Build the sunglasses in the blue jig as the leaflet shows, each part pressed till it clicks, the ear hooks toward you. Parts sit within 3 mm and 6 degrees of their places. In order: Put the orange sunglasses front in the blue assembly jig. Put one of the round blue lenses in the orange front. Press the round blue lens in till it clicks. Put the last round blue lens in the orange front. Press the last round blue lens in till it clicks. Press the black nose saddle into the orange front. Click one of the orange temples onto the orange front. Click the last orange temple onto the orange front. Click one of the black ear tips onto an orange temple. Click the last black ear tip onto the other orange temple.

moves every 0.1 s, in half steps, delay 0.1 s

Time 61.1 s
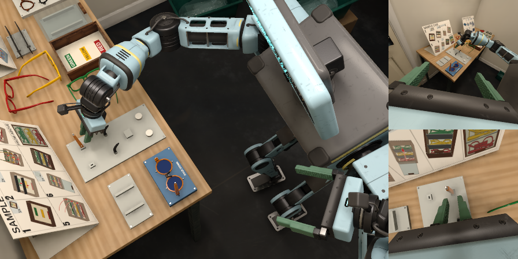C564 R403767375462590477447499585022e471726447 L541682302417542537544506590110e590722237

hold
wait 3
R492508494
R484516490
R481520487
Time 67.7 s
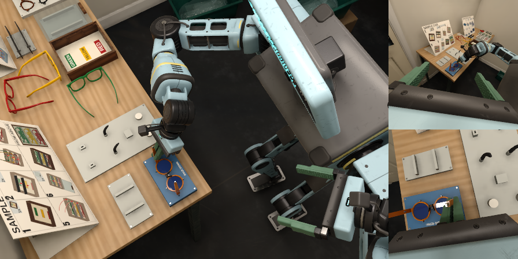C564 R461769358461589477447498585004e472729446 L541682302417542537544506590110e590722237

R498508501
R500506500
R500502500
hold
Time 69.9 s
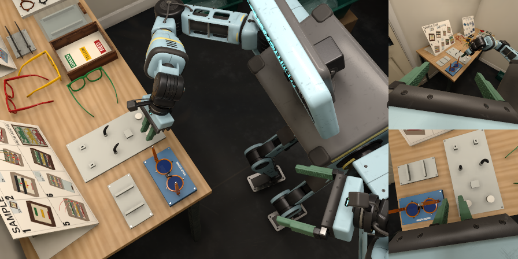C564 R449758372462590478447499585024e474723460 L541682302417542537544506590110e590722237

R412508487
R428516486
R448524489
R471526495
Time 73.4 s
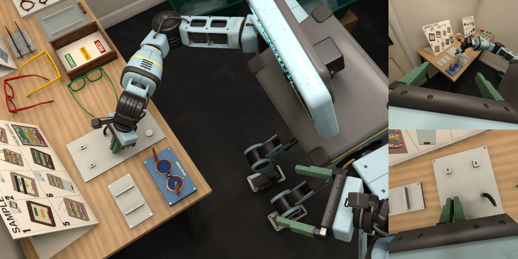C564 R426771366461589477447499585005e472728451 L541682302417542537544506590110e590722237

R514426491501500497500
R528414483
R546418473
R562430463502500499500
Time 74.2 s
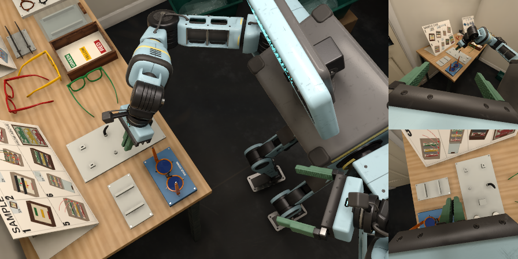C564 R447743353462590478447499585005e470715438 L541682302417542537544506590110e590722237

R588494448
R588500448501500497500
R585504449
R581504451
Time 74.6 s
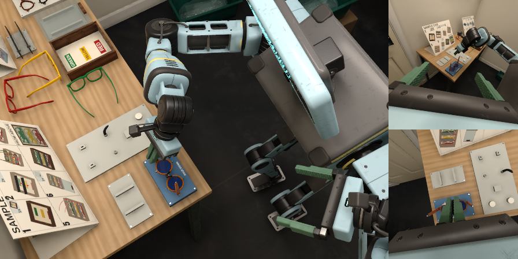C564 R468742340463591479447499585005e470713424 L541682302417542537544506590110e590722237

R571506458e511472448
R557508469501500497500e510466461
R537508479e507486475
R521510487
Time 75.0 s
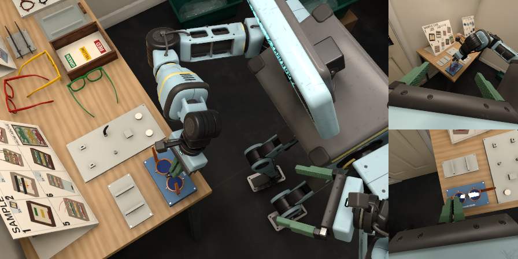C564 R480743333464591479448499585005e472708414 L541682302417542537544506590110e591722237

R509506495
R502504499
hold
hold
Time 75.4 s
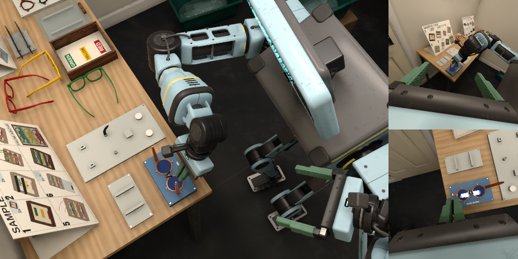C564 R482744332464591479447499585005e473709413 L541682302417542537544506590110e591722237

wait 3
R492502494
R484504488500498500500
R484504488500496500500
R486504490
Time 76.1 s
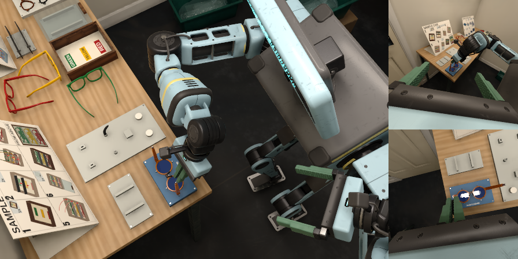C564 R480745330465591479447499585005e473709413 L541682302417542537544506590110e591722237

R492504494
R497506499
R500506500
R500508500
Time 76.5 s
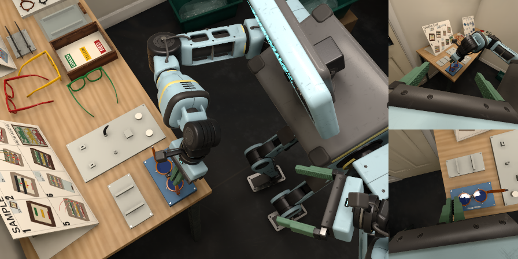C564 R478746329465591479446499584005e473710413 L541682302417542537544506590110e591722237

R500510500
R500512500
R500512500
R500510500
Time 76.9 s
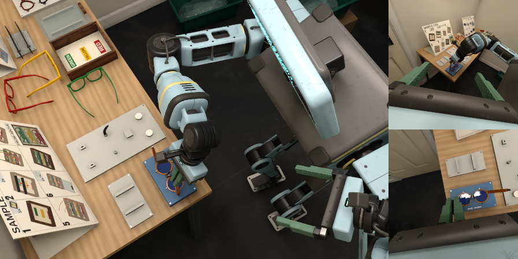C564 R478748329465591479446499584005e472711413 L541682302417542537544506590110e591722237

R500506500
hold
hold
R498508501
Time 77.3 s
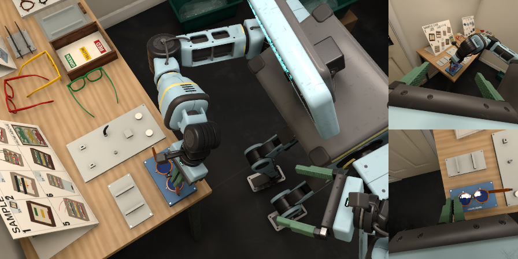C564 R478749329465591478446499584005e472712413 L541682302417542537544506590110e591722237

R497514499
R497520499
R497524499
hold
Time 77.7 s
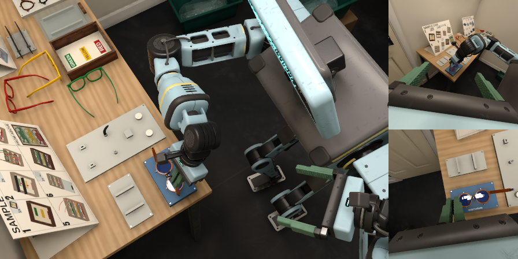C564 R478749329464590477446499584005e472712413 L541682302417542537544506590110e591722237

hold
R499516503
R499508503
R499504503
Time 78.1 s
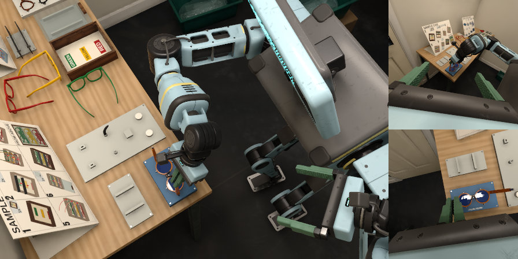C564 R478749329464591478446499584005e472712413 L541682302417542537544506590110e591722237

R501502502
hold
hold
R500502500500498500517
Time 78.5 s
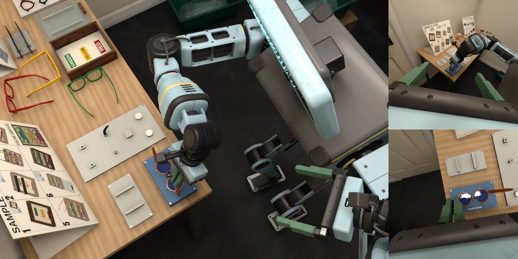C564 R478749329465591478446499584005e472712413 L541682302417542537544506590110e591722237

hold
hold
hold
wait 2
R503486501
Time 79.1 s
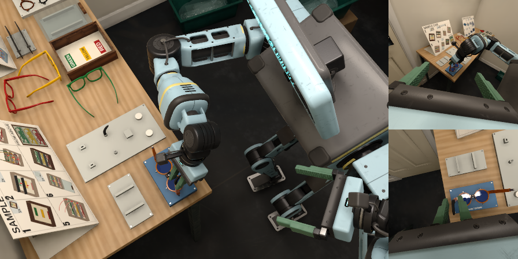C564 R478749329465591478445499584022e472712413 L541682302417542537544506590110e591722237

R505468503
R508450504
R507440508
R499448515
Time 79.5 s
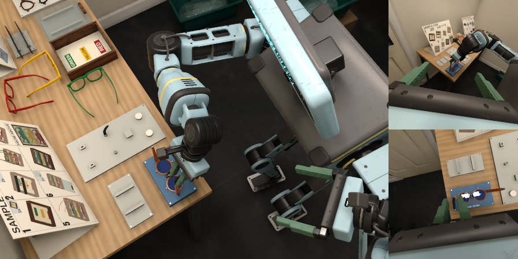C564 R480739330465591478445499584022e473707413 L541682302417542537544506590110e591722237

R485464526501502502500
R462484546
R441498565
R432506575498500501500
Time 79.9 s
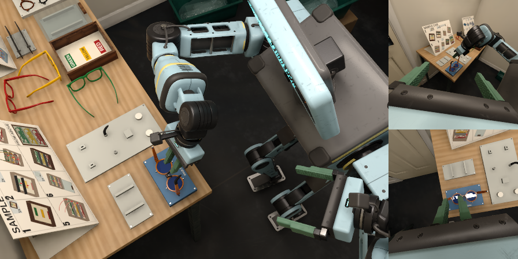C564 R472735340464591478446499584022e471706423 L541682301417542537544506590110e591722237

R429510578
R430512575e499512589
R429514573501502502500
R427518572
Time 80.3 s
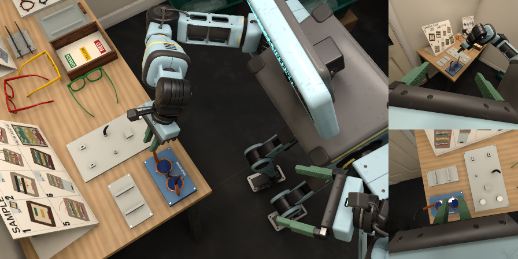C564 R456737357463590478446499584022e471710443 L541682302417542537544506590110e590722237

R427524568
R427530566498500501500
R426536562499500503500
R425542560499502503500
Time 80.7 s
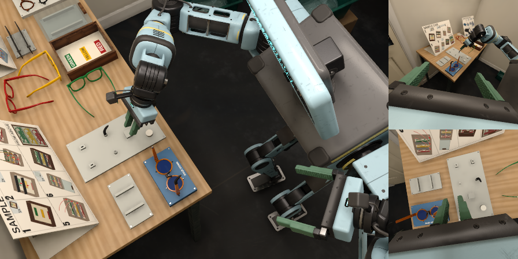C564 R438745374462590477446499584022e473715458 L541682302417542537544506590110e590722237

R427548553
R433550547
R442552540499500503500e511514526
R457552529
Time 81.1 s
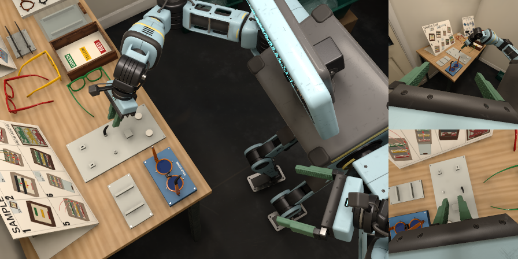C564 R424756384461589477447499585022e476720465 L541682302417542537544506590110e590722237

R471550520
R485542511
R495526504
R502512499
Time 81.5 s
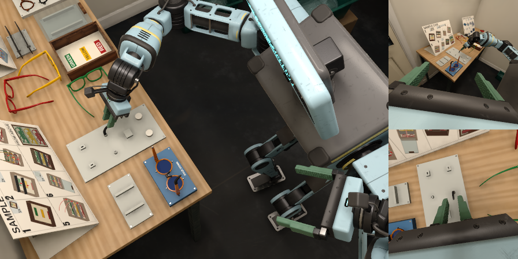C564 R421764386461589477447499585022e477723467 L541682302417542537544506590110e590722237

R502504499
hold
hold
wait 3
R495508497500502500500
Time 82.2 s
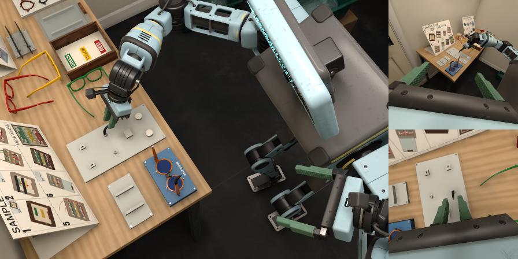C564 R422764386461589477447499585022e477724467 L541682302417542537544506590110e590722237

R489518493
R484532488
R481538487500502500495
R482534491
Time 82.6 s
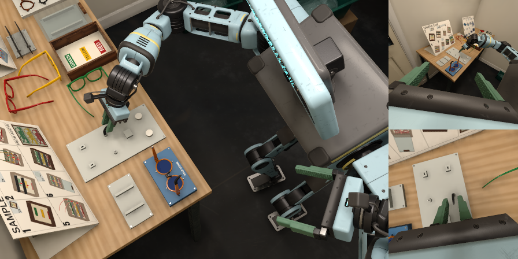C564 R418771384461589477448499585022e476726464 L541682302417542537544506590110e590722237

R487522492
R492516494
R492512496
R495506497
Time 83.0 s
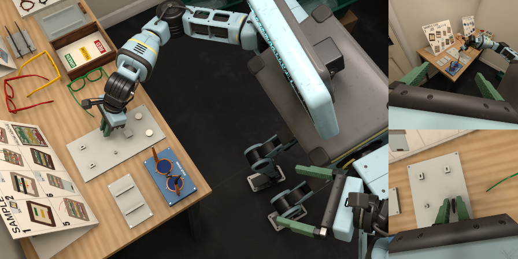C564 R416775383461589477448499586017e476728462 L541682302417542537544506590110e590722237

hold
hold
R500500500500500500483
hold
hold
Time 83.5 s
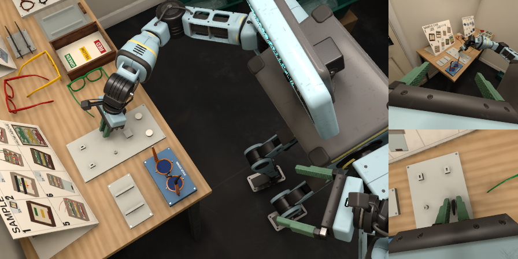C564 R416775382461589477448499586006e476728462 L541682302417542537544506590110e590722237

hold
hold
hold
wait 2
R500490500
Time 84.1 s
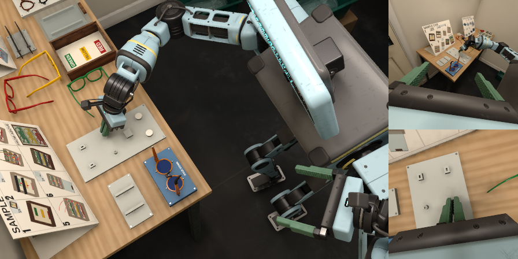C564 R416775382461589477448499586005e476728462 L541682302417542537544506590110e590722237

R500476500
R500460500
R504446499
R515428493501498497500
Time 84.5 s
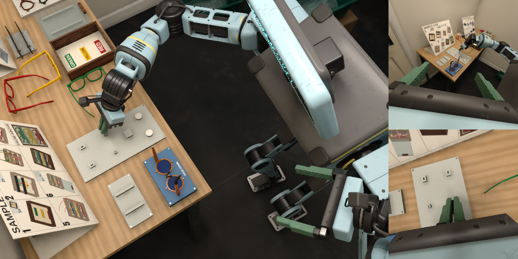C564 R416767382461589477448499586005e475725462 L541682302417542537544506590110e590722237

R529414486e496462493
R548418478e495460491
R562430471501500497500
R575444465503498497500
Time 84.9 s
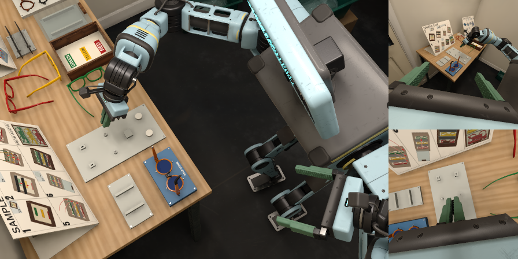C564 R426749377462590478447499585005e474717460 L541682302417542537544506590110e590722237

R583454463
R588470461501498497500
R590484460
R589492458501498497500
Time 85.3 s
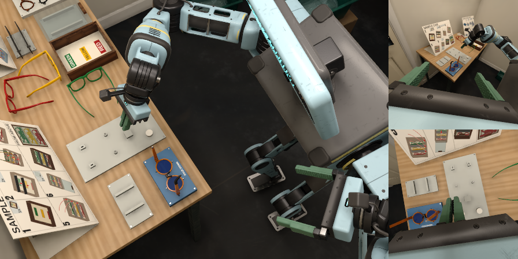C564 R445742369463590478446499584005e473714454 L541682302417542537544506590110e590722237

R586500461
R574506468501500497500e493492466
R561510474e495490472
R541510483e497496478
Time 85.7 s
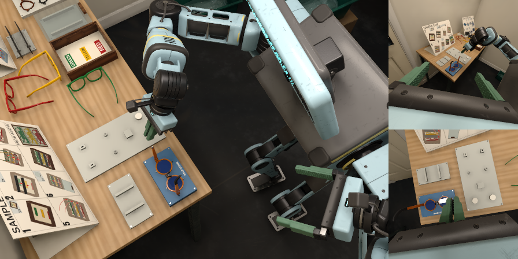C564 R461742361464591478446499584005e471712447 L541682302417542537544506590110e590722237

R522510489
R509508495
hold
hold
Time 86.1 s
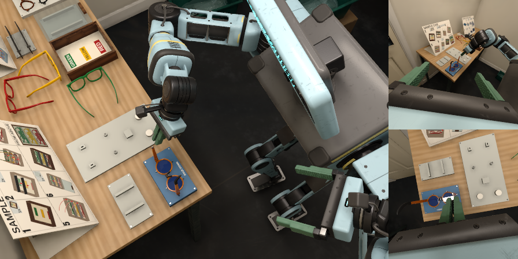C564 R464744360465591478446499584005e471712445 L541682302417542537544506590110e591722237

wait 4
R490502495
R482504489
R481506487
R484504488
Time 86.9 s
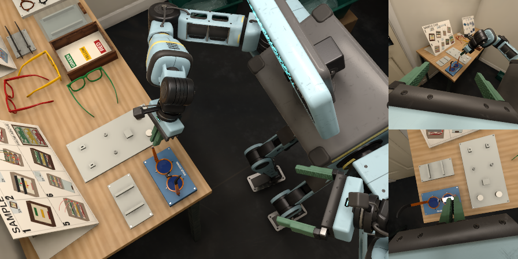C564 R462745358465591478446499584005e471713444 L541682302417542537544506590110e591722237

R492504494
R497506499
R500508500
R500508500
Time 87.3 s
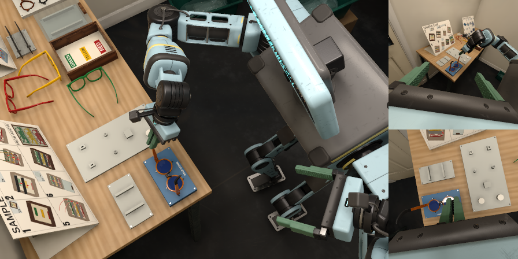C564 R460746357465591478446499584005e470714443 L541682302417542537544506590110e591722237

R500508500
R500510500
R500512500
R500512500
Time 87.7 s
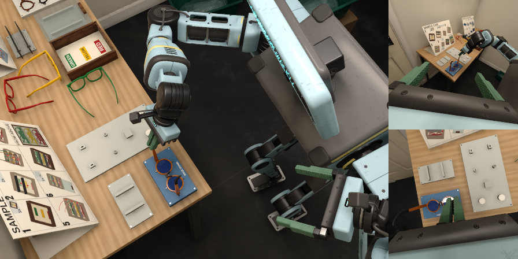C564 R460748357465591478446499584005e470715444 L541682302417542537544506590110e591722237

hold
hold
hold
R500508500
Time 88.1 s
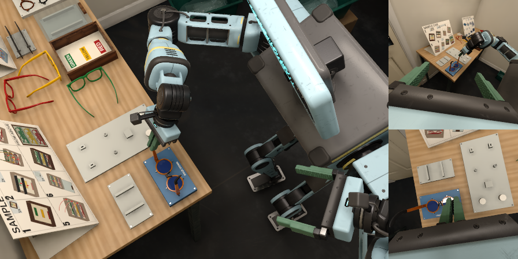C564 R460749357465591478446499584005e470715444 L541682302417542537544506590110e591722237

R497514499
R497520499
R497524499501498497500
hold
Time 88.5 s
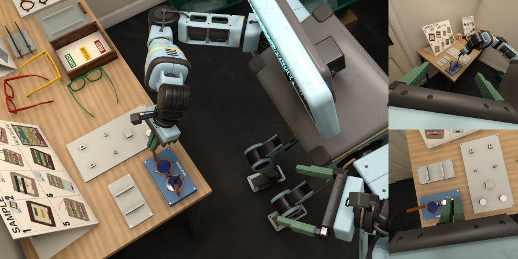C564 R460749357464590477445499584005e470716444 L541682302417542537544506590110e591722237

hold
R500516500
R502508499
R500504500
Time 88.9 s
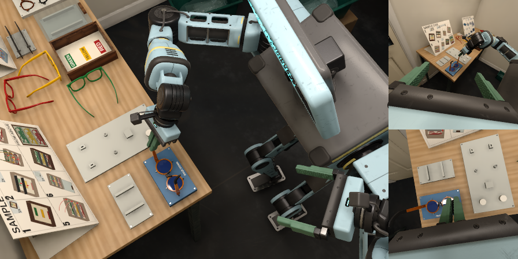C564 R460749357464591478445499584005e470716444 L541682302417542537544506590110e591722237

R500502500
hold
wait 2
R500502500500500500517
hold
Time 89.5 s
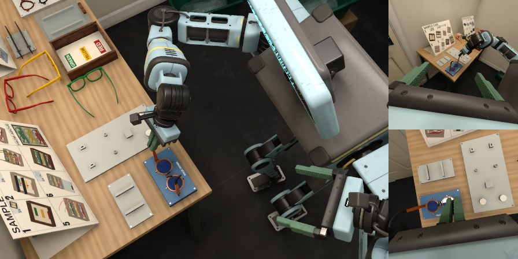C564 R460749357465591478445499584005e470716444 L541682302417542537544506590110e591722237

hold
hold
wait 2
R503486501
R506468504
